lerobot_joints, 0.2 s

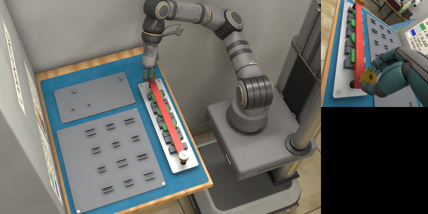R joints 99 81 124 100 -48 92 -37, 365 -154 900, 0 0 -100, 60 80 0, 23, tips 13 21 104, 20 57 105, 5 57 105. Torso joints 338. Base. Camera 614 655 1980, -18 -52 -83, -94 33 0
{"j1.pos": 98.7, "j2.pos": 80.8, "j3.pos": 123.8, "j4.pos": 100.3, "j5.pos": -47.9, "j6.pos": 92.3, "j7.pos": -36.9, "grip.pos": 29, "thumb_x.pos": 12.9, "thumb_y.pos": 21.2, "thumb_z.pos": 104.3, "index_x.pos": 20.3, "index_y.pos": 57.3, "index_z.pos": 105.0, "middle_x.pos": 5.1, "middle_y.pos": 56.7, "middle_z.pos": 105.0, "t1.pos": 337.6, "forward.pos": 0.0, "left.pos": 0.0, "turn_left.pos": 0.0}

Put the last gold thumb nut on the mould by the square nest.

{"j1.pos": 98.7, "j2.pos": 81.2, "j3.pos": 123.3, "j4.pos": 100.6, "j5.pos": -48.3, "j6.pos": 92.0, "j7.pos": -37.1, "grip.pos": 10, "thumb_x.pos": 13.8, "thumb_y.pos": 33.1, "thumb_z.pos": 101.4, "index_x.pos": 19.4, "index_y.pos": 50.6, "index_z.pos": 103.3, "middle_x.pos": 4.6, "middle_y.pos": 51.1, "middle_z.pos": 103.2, "t1.pos": 337.6, "forward.pos": 0.1, "left.pos": -0.2, "turn_left.pos": 0.0}
